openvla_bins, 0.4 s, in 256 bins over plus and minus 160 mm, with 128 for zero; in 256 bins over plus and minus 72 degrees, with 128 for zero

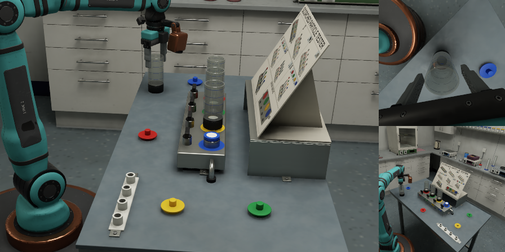R -121 -235 1922, -2 90 44, 56 -36 75, 78. Base. Camera 753, 2 -90 -44

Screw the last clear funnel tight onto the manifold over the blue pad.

128 128 129 128 128 128 87 128 128 128
